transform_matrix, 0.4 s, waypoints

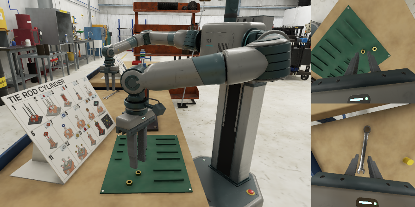R 483 -627 45, 0 0 -100, -66 76 0, 34. L 720 257 52, 0 0 -100, 90 43 0, 31. Base. Camera 962 745 430, -50 -80 -33, -85 53 1
right matrix: -0.755 -0.655 0.000 0.483 -0.655 0.755 0.004 -0.627 -0.002 0.003 -1.000 0.045; gripper: 0.034
left matrix: -0.431 0.902 -0.002 0.720 0.902 0.431 -0.003 0.257 -0.002 -0.003 -1.000 0.052; gripper: 0.031
base: 0.000 0.000 0.000

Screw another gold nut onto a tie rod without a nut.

right matrix: -0.755 -0.655 0.000 0.483 -0.655 0.755 0.004 -0.627 -0.003 0.003 -1.000 0.045
left matrix: -0.607 0.795 0.002 0.720 0.795 0.607 0.003 0.256 0.001 0.003 -1.000 0.014
